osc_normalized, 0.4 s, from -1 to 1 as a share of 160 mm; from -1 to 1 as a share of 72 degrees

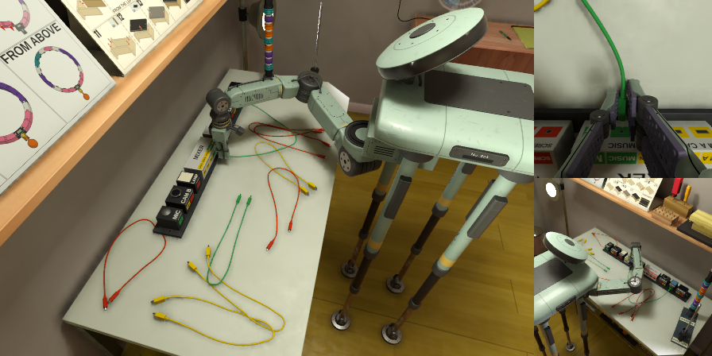R 733 -13 55, 0 0 -100, -9 100 0, 10. Base. Camera 262 877 984, 21 -64 -73, -95 -31 -1

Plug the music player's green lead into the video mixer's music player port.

[0.052, -0.001, -0.003, 0.002, -0.007, 0.000, 0.99, 0.000, 0.000, 0.000]
